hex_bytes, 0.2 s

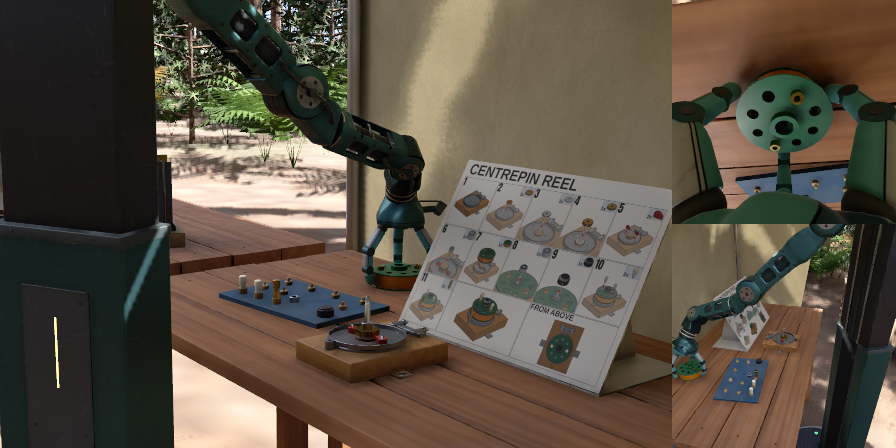R 124 455 1925, 0 100 0, -1 0 -100, 106, tips 0 -63 153, 51 30 153, -54 31 153. Base. Camera 477, 0 18 98, 100 -1 0

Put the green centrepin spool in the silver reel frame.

8008008008008008005A38008278007D17E57FF82F7E57FF800800800
